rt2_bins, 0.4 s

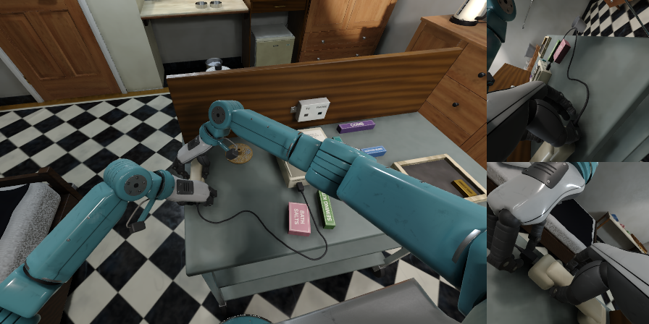R 544 15 32, 0 0 -100, 11 99 0, 36, tips 24 26 126, 22 70 126, 4 83 125. L 452 21 25, 31 -4 -95, 11 99 0, 23, tips 15 -26 124, 24 -64 125, 6 -65 125. Base. Camera 128 -20 553, 62 -16 -77, -26 -97 0

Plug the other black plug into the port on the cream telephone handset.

0 128 128 128 128 128 128 199 128 128 128 128 128 128 128 128 128 124 128 128 126 110 129 203 128 127 128 128 128 128 128 128 128 128 128 128
